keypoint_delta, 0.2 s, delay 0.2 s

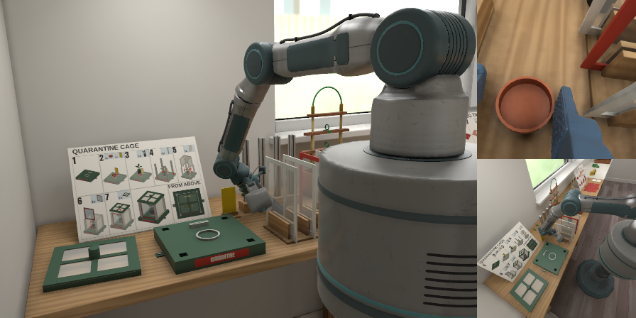R 124 450 1248, 69 71 17, 24 0 -97, 68. Base. Camera 477, -1 21 98, 100 3 0

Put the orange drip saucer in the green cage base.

R500501500510499460490499541
